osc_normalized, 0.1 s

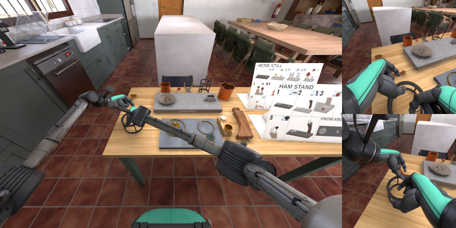R 533 224 838, 2 55 -83, 100 -4 0, 19, tips 15 23 125, 15 70 125, 6 44 74, -10 40 66, -21 39 60. L 632 228 837, -3 -55 -83, -100 4 0, 18, tips 15 -23 125, 15 -70 125, 6 -44 74, -10 -40 66, -21 -39 60. Base. Head 0 38. Camera 142 0 1292, 70 0 -71, 0 -100 0

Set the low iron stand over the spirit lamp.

[-0.003, -0.003, -0.051, 0.000, 0.000, 0.000, 0.62, 0.000, 0.000, 0.000, 0.000, 0.000, 0.000, 0.000, 0.000, 0.000, 0.000, 0.000, 0.000, 0.000, 0.000, 0.000, -0.001, 0.002, -0.050, 0.000, 0.000, 0.000, 0.62, 0.000, 0.000, 0.000, 0.000, 0.000, 0.000, 0.000, 0.000, 0.000, 0.000, 0.000, 0.000, 0.000, 0.000, 0.000, 0.000, 0.000, 0.000, 0.000, 0.000]
